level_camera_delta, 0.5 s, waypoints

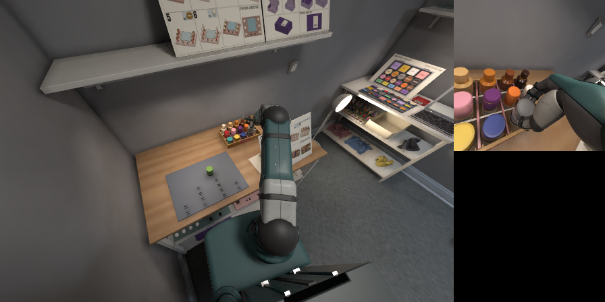R 174 751 815, -22 97 9, 40 0 92, 36, tips 15 20 124, 24 71 125, 7 71 125. Base. Head -16 51. Camera 859, 0 78 62, 100 0 0

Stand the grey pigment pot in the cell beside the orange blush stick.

R500542500497501501485t501514498i499493499m500494498 B500500500
